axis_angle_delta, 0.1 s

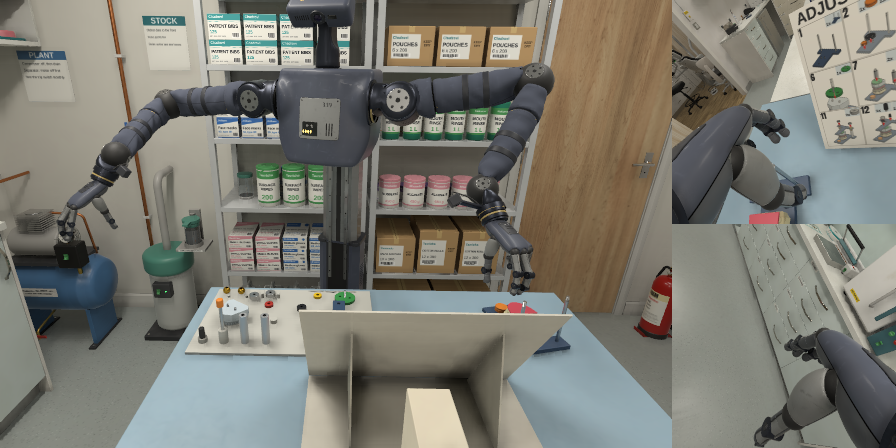R 474 -541 186, 0 0 -100, 91 -42 0, 96, tips 15 -12 123, 21 106 124, 4 106 125, -13 107 122, -28 104 102. L 372 528 178, 22 0 -98, -68 -71 -15, 63, tips 15 -8 124, 24 -85 125, 6 -85 125, -10 -40 66, -21 -39 60. Base. Camera 1217 436 615, -88 -30 -37, -33 94 1

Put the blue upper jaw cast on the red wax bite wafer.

right position: 0.1 0.0 0.0; thumb: 0.0 0.0 0.0
left position: 5.3 -5.0 1.4; rotation: -0.36 -0.92 0.16 3.1; gripper: 6.3; thumb: 0.0 0.0 0.0; index: 0.0 0.0 0.0; middle: 0.0 -0.1 0.0; ring: 0.0 0.0 -0.1; little: 0.0 0.0 0.0
base: 0.0 0.0 0.0
